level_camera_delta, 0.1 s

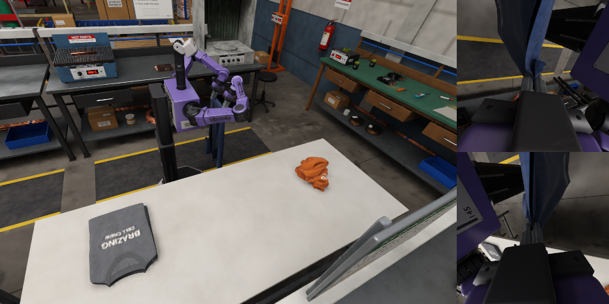R 28 841 1409, -39 90 -18, 82 43 37, 4. L -67 868 1603, -38 91 -17, -83 -42 -37, 8. Base. Camera 1909, 5 67 74, 100 -7 0

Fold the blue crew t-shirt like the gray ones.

R500499499500500500496 L500500499500500500499 B502500467
